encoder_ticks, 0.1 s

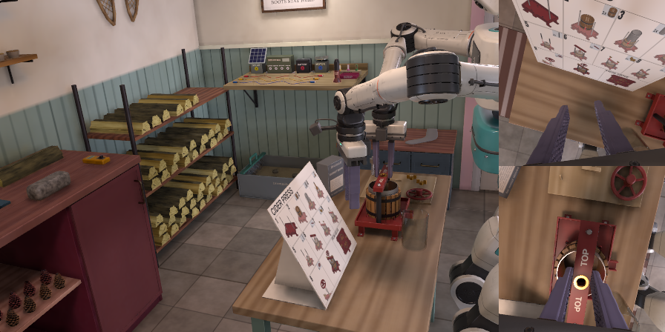R joints 97 27 -115 112 -92 67 0, 378 -93 822, -1 0 -100, -100 9 1, 29. L joints 113 49 -124 110 -81 70 -104, 430 241 886, 0 0 -100, 34 -94 0, 41. Torso joints 346. Base. Camera 266 1380 1445, 33 -87 -36, -94 -32 -9
3151,2358,738,3327,999,2813,2043,29,3330,2604,641,3305,1124,2844,861,41,346,0,0,2048

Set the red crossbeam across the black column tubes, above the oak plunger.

3149,2358,736,3327,996,2812,2044,41,3331,2604,642,3305,1125,2845,860,41,346,0,0,2048
